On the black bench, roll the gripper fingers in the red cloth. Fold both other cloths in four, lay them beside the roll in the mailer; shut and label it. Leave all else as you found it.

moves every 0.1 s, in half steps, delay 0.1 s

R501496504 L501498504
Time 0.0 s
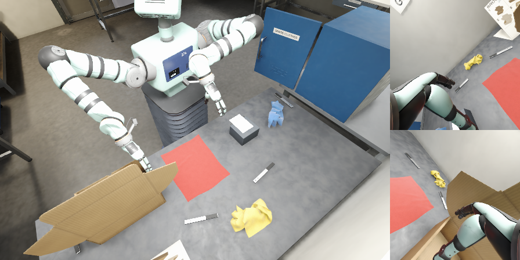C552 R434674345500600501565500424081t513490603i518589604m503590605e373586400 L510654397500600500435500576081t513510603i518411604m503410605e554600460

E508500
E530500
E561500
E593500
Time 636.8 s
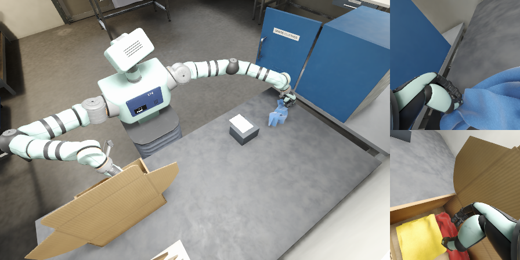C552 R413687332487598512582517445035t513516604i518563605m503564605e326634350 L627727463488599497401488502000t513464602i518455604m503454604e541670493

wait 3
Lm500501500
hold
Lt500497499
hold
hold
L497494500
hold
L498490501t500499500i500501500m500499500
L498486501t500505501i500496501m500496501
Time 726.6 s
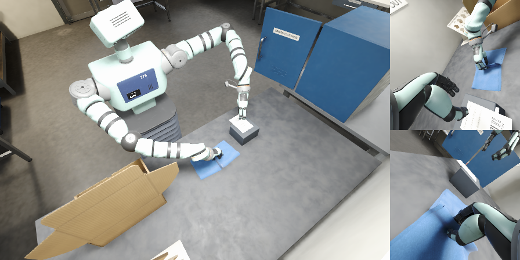C552 R510727375501600501587498549003t513534602i517548604m504551604e420664365 L545688415500600492498508600035t513484604i518437605m503437605e532629512

R498478501
R496474501
R496472501
R497472502m500499500
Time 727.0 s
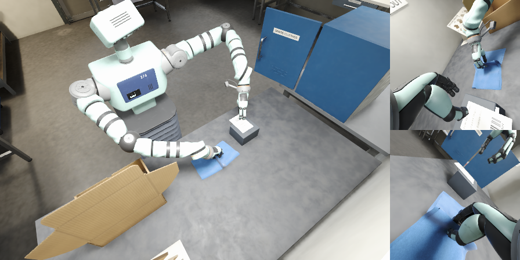C552 R510722375501600501587499549003t513534602i517548604m504551604e420661363 L545688415500600492498508600035t513484604i518437605m503437605e532629512

R496474501
R496472501
R497470502i500497500
R497466502t501503500e503476490
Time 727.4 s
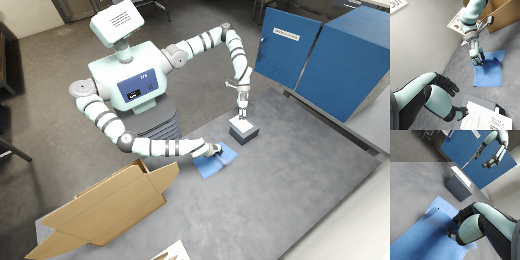C552 R510717375501600501587499549003t513534602i517548604m504550604e419658361 L545688415500600492498508600035t513484604i518437605m503437605e532629512

R496462501
R496460501i500497499m500499500
R496460501t500504499m500498500
R496460501t500505499i500496499
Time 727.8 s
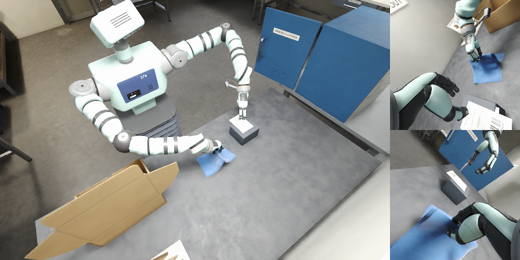C552 R510709375501600501587498549002t513534603i518548605m504550605e418653358 L545688415500600492498508600035t513484604i518437605m503437605e532629512

R496460501
R494460502m500498499
R494462502i499495498
R491460502498500501500t501505498m500497499
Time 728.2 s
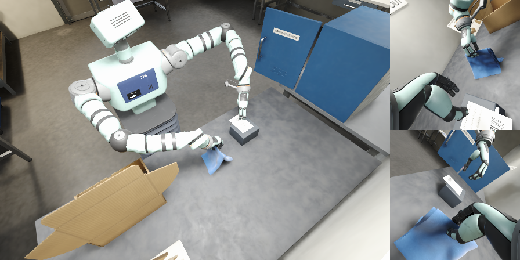C552 R510702375501600501587498549002t513534603i518548605m504549605e418649356 L545688415500600492498508600035t513484604i518437605m503437605e532629512

R488460501
R486460501500498503500
R483458501498498504500
R482458503498500504500
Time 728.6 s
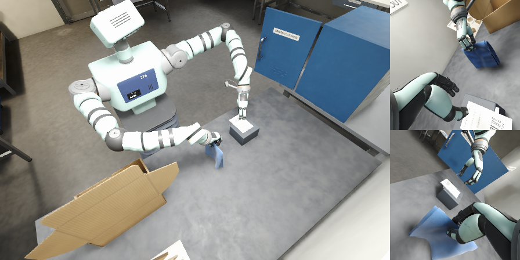C552 R507692375499600499587501550001t513534603i517548605m504548605e416643354 L544688415500600492498508600035t513484604i518437605m503437605e532629512

R482460503498500504500
R481460502498498504500
R481462502498498504500e496470495
R487472503500500503500e499476498
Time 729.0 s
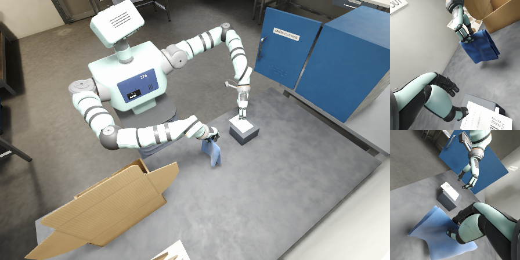C552 R504684375496600498586504550001t513534603i517548605m504548605e414636352 L545688415500600492498508600035t513484604i518437605m503437605e532629512

R491482502
hold
R496494501
hold
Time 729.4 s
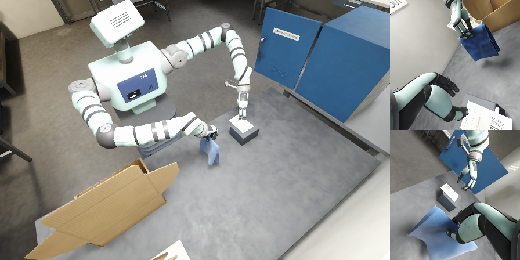C552 R503682376496600498587505550001t513534603i517548605m504548605e414634351 L545688415500600492498508600035t513484604i518437605m503437605e532629512

hold
hold
hold
hold
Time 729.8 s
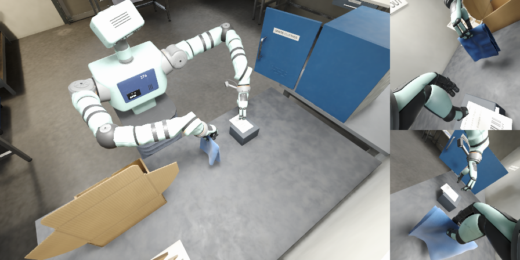C552 R503682376496600498587505550001t513534603i517548605m504548605e413634351 L545688415500600492498508600035t513484604i518437605m503437605e532629512

hold
hold
hold
hold
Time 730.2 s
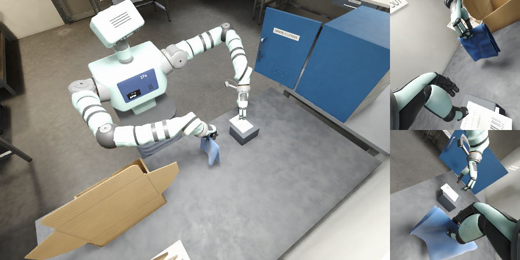C552 R503682376496600498587505550001t513534603i517548605m504548605e414634351 L545688415500600492498508600035t513484604i518437605m503437605e532629512

hold
hold
hold
R490492500498500501500
R480486497
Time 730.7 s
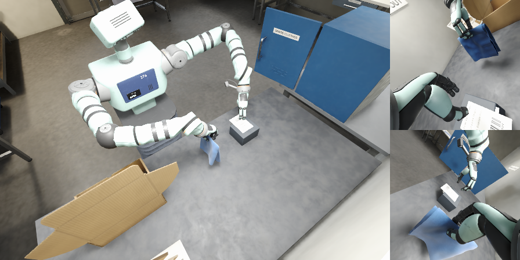C552 R502682376495600497586505550001t513534603i517548605m504548605e413634351 L545688415500600492498508600035t513484604i518437605m503437605e532629512

R468476494498500501500
R457466493500500503500
R450462493498498504500
R447462493498498504500
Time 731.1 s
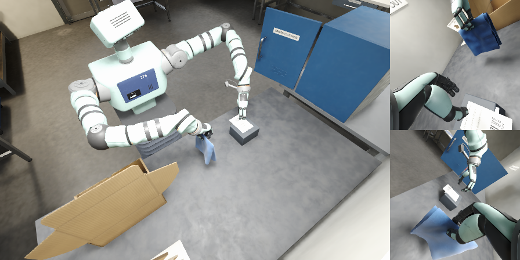C552 R494676374494600496586508550001t513534603i517548605m504548605e406629347 L544688415500600492498508600035t513484604i518437605m503437605e532629512

R448460492499500506500
R448460492499500506500
R447462493498498504500
R447464490498498504500
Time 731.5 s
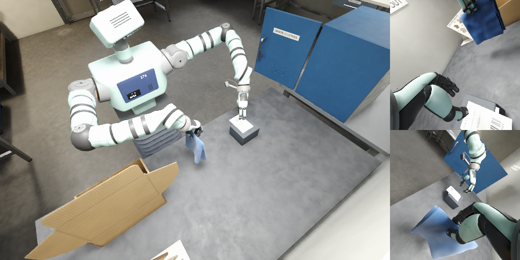C552 R484669372492599494586510550001t513534603i517548605m504548605e400624344 L545688415500600491498509600035t513484604i518437605m503437605e532629512

R446466489499500506500
R445468487499500506500
R442472484499498506500
R438478482498498504500
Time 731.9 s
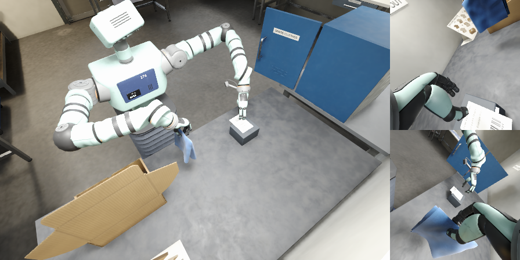C552 R473662369489599493585513551001t513534603i517548605m504548605e390619341 L544688415500600491498509600035t513484604i518437605m503437605e532629512

R436484479498498504500
R433488475498498507500e445486494
R432490474498498507500e442484497
R431492472499498506500
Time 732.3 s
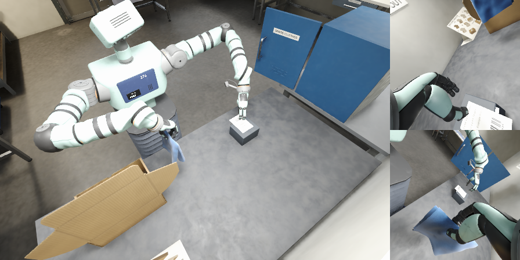C552 R457659363486599490584517552001t513534603i517548605m504548605e374615338 L544688415500600491498509600035t513484604i518437605m503437605e532629512

R431494472499498506500
R431494472498498507500
R434494473
R434494473498498504500
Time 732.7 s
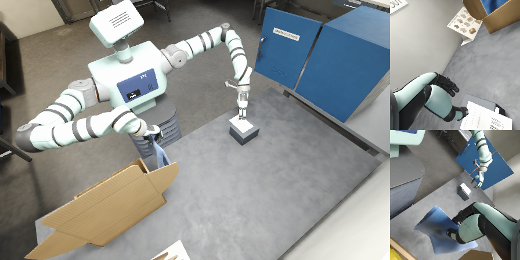C552 R443658357483598489583520552001t513534603i517548605m504548605e360615339 L544688415500600491498509600035t513484604i518437605m503437605e532629512

R432494471496498505500
R434496470498498507500
R437498470498500507500
R443502468498500507500
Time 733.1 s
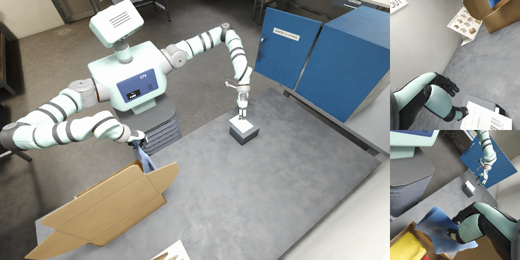C552 R429658350480597486581524553001t513534603i517548605m504548605e348615341 L544688415500600491498509600035t513484604i518437605m503437605e532629512

R444504467496498505500
R447504467496498505500
R449506466498498507500
R449506466496498505500
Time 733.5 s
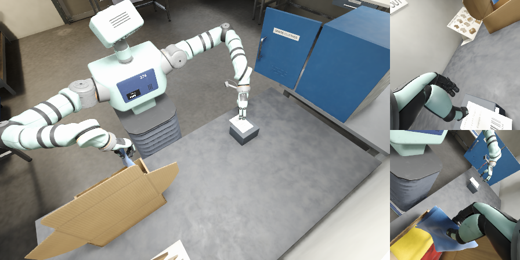C552 R417659342476596484580529553001t513534603i517548605m504548605e339616344 L544688415500600492498508600035t513484604i518437605m503437605e532629512

R447506467496500505500
R447508467496500505500
R450512468496498505500
R455514471496498505500
